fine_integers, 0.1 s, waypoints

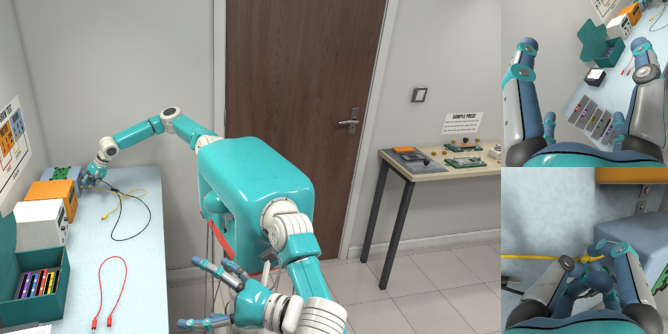R 469 -632 39, 48 -13 -87, 41 -84 35, 0, tips 0 18 95, 14 0 120, 0 14 120, 19 0 72. L 339 473 395, 58 -80 -15, -79 -60 13, 126, tips 0 73 123, 73 0 123, 0 -73 123, -73 0 123. Base. Camera 513 950 914, -41 -78 -46, -89 45 4
46895,-63240,3909,27146,7244,6468,0,0,1822,9459,1356,0,11984,0,1366,12026,1913,0,7166,33950,47273,39487,18197,-7776,14676,12610,0,7271,12313,7280,0,12308,0,-7281,12307,-7279,0,12308,0,0,0

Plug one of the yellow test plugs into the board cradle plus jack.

47851,-63414,4256,27082,7235,6583,42,0,2383,8652,-689,0,10608,0,-691,10655,1729,0,7947,34041,47251,39470,18200,-7775,14669,12610,0,7274,12311,7282,0,12307,0,-7282,12307,-7281,0,12307,-42,-2,4
